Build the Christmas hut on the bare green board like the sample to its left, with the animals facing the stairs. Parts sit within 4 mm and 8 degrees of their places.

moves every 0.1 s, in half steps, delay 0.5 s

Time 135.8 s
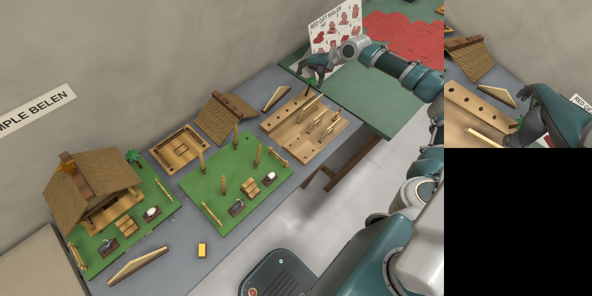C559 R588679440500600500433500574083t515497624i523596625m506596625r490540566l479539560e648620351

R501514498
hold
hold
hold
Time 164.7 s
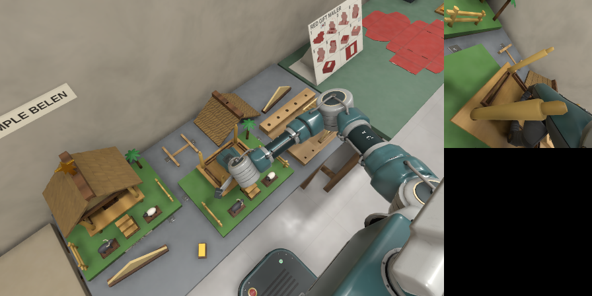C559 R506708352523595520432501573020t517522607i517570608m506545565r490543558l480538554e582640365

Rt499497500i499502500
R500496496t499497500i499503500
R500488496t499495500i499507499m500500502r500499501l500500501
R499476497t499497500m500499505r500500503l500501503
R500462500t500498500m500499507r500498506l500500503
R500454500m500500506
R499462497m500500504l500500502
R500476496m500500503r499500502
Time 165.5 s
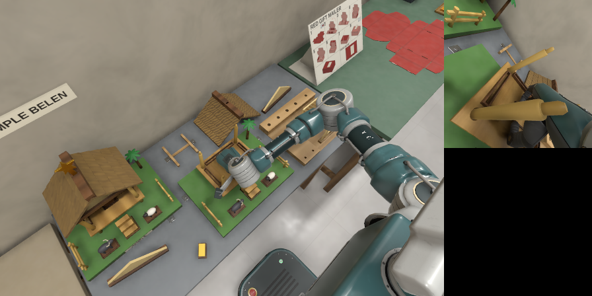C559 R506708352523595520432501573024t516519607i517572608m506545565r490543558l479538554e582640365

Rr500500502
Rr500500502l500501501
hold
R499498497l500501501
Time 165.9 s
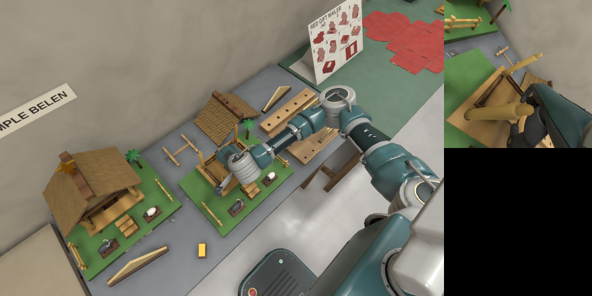C559 R506701352522595520432501573030t516516607i516578607m506544571r491541563l479538557e583637366

hold
Rt500499503i500503505m500500504
Rt502492512i501512514m499505522
Rt501482516i503521516m499528543
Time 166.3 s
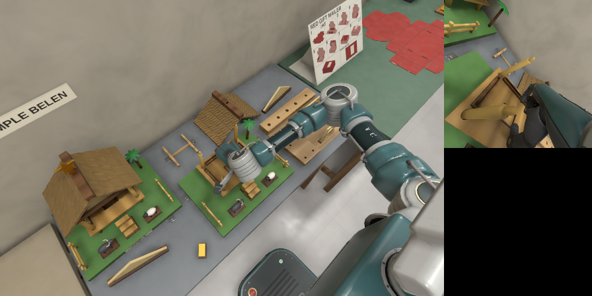C559 R506698352523595520432501573030t516516607i516578607m506544574r490541566l479539559e583636366

Rt498476512i505522510m500552544
Rt499482505i505511504m501552527
Rt499490500i505502501m502537508
Rt499496499i503502500m501517500
hold
R499496497t499502500i501499500m500498499
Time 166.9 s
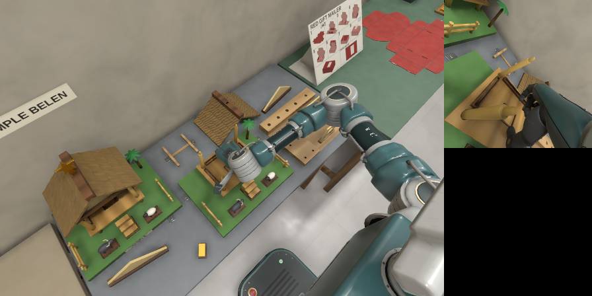C559 R506698352523595520432501573048t518507619i517592622m505549599r490541566l479539559e583636366

R499482497t500508501i501491501m500491500
R498464492500498500500t500512501i500486501m500488500e500478504
R491440476499492502500t500514501i500488500m500488500e496466507
R486422458498486503500t500512500i500490500m500488500
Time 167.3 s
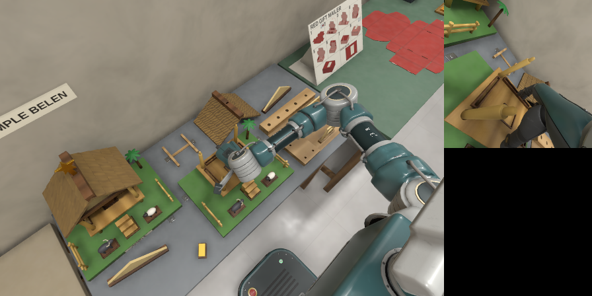C559 R506698352523595520432501573096t516489623i523603625m506604626r490541566l479539559e583636366

R479418442495482504500t500512500i500490500m500488500
R476428433494478506500t500502500i500501500m500499500
R473450422491472506500t500509500i500497500m500497500r500500499l500500499
R471476411491470506500t500501500m500497500r500499500l501500500e468496494
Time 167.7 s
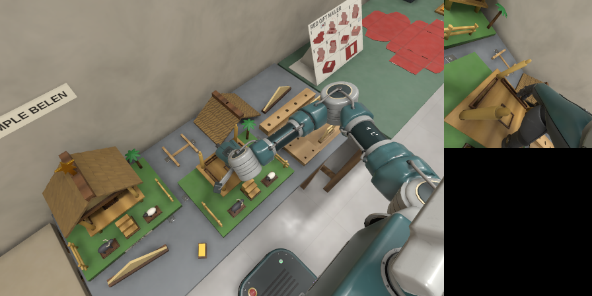C559 R505695352522595520431501573085t515496624i524595626m506597625r490541566l479539559e583634366

R470506408491470506500t500503500m500495500e465506492
R467530409490468505500t500502500i500496500m500495500l500500501
R468546412488468504500t500506500
R471556411489470503500t501517498i499492499m500493498r500500498l500500498
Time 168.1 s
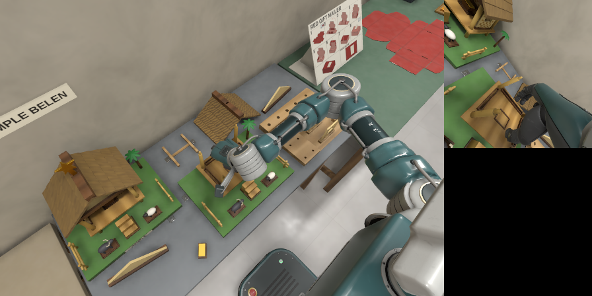C559 R502679341517597520423500564060t515509625i524584626m506584625r490541566l479539559e579627367

R471558411491470504500t500502500i500498500m500498500r500501500l501500500
R468558412489470503500t500496500m500501500e462542474
R468558412488470504500i501503500l500500501e466540474
R469558413489470503500e466540472
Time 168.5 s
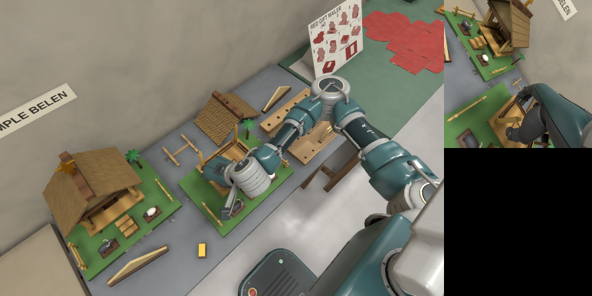C559 R495679323509598516411500545054t515512625i524582626m506581625r490540566l479539559e572628365

R471556414489470503500e467540470
R471556418489472503500t500499500e470538469
R477556434491476504500e479536473
R486554454493484503500
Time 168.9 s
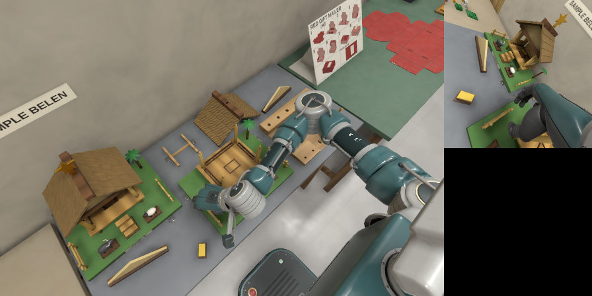C559 R489691304504599510403502524043t515519624i523578626m506577625r490540566l479539559e563638360

R493544477
R496530491499498502500
R499516497
hold
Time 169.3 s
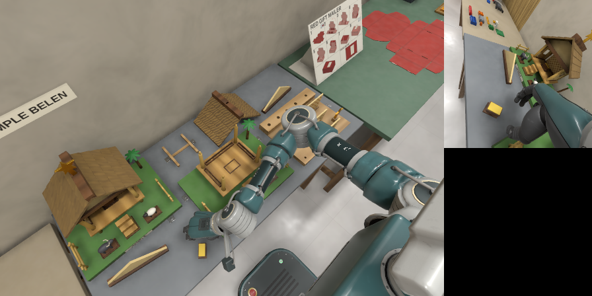C559 R483703287501600502400501503049t515515624i524579625m506579625r490541566l479539560e556646353

hold
hold
R501508498t500503500i500497500m500498500
R501518498t500505500i500495500m500495500
